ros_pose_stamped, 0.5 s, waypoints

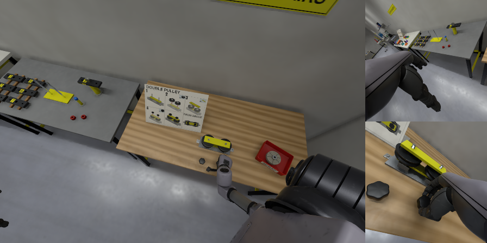R 178 -342 891, 0 0 -100, 38 -92 0, 31, tips 14 24 124, 22 69 125, 5 70 125, -11 40 62, -27 38 56. L 592 425 1312, 0 0 -100, -100 0 0, 96, tips 15 12 123, 26 -105 124, 5 -106 125, -16 -106 122, -40 -102 103. Base. Camera 205 -43 1883, 32 -30 -90, -69 -73 0
right_pose: {position: {x: 0.1784, y: -0.3424, z: 0.8913}, orientation: {x: -0.981, y: -0.195, z: -0.001, w: 0.001}}
right_gripper: {position: 0.0309}
right_thumb: {thumb_x: 0.0142, thumb_y: 0.0239, thumb_z: 0.1239}
right_index: {index_x: 0.0225, index_y: 0.0693, index_z: 0.1252}
right_middle: {middle_x: 0.0050, middle_y: 0.0701, middle_z: 0.1249}
right_ring: {ring_x: -0.0114, ring_y: 0.0404, ring_z: 0.0616}
right_little: {little_x: -0.0271, little_y: 0.0377, little_z: 0.0561}
left_pose: {position: {x: 0.5922, y: 0.4250, z: 1.3124}, orientation: {x: -0.707, y: 0.707, z: 0.000, w: 0.000}}
left_gripper: {position: 0.0960}
left_thumb: {thumb_x: 0.0150, thumb_y: 0.0120, thumb_z: 0.1231}
left_index: {index_x: 0.0259, index_y: -0.1054, index_z: 0.1244}
left_middle: {middle_x: 0.0050, middle_y: -0.1062, middle_z: 0.1253}
left_ring: {ring_x: -0.0161, ring_y: -0.1063, ring_z: 0.1217}
left_little: {little_x: -0.0397, little_y: -0.1020, little_z: 0.1032}
base: {forward: 0.0000, left: 0.0000, turn_left: 0.000}

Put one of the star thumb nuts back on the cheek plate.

right_pose: {position: {x: 0.1768, y: -0.3432, z: 0.9349}, orientation: {x: -0.875, y: -0.484, z: 0.001, w: 0.001}}
right_gripper: {position: 0.0162}
right_thumb: {thumb_x: 0.0190, thumb_y: 0.0557, thumb_z: 0.1124}
right_index: {index_x: 0.0215, index_y: 0.0517, index_z: 0.1202}
right_middle: {middle_x: 0.0050, middle_y: 0.0526, middle_z: 0.1191}
right_ring: {ring_x: -0.0115, ring_y: 0.0418, ring_z: 0.0565}
right_little: {little_x: -0.0272, little_y: 0.0389, little_z: 0.0521}
left_pose: {position: {x: 0.5920, y: 0.4249, z: 1.3123}, orientation: {x: -0.707, y: 0.707, z: 0.000, w: 0.000}}
base: {forward: 0.0001, left: -0.0001, turn_left: 0.000}
